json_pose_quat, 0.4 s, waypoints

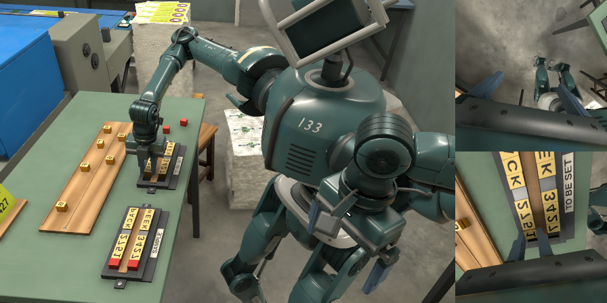R 334 -355 918, 4 -2 -100, -83 55 -4, 23. L 223 273 1192, 0 0 -100, 0 -100 0, 110. Base. Camera 549 459 1639, -41 -67 -62, -87 50 4
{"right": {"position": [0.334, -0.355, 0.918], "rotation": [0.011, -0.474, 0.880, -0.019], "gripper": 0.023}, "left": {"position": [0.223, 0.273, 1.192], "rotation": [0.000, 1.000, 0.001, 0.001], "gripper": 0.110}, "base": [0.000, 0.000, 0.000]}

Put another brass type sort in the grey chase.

{"right": {"position": [0.334, -0.358, 0.912], "rotation": [-0.004, -0.472, 0.881, 0.003], "gripper": 0.013}, "base": [-0.001, 0.000, -0.001]}
